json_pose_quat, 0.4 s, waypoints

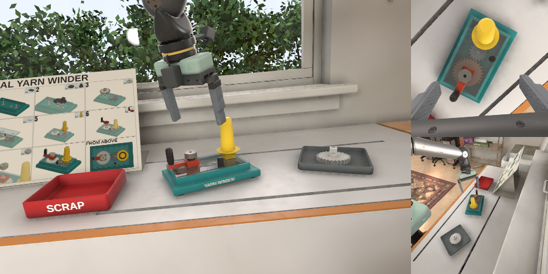R 429 408 152, 20 -15 -97, -63 -78 -1, 110. Camera -106 393 242, 97 0 -24, -2 -100 -9
{"arm": {"position": [0.429, 0.408, 0.152], "rotation": [0.037, 0.935, -0.333, 0.119], "gripper": 0.110}}

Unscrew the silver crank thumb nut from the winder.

{"arm": {"position": [0.446, 0.425, 0.140], "rotation": [0.011, 0.896, -0.443, 0.035]}}
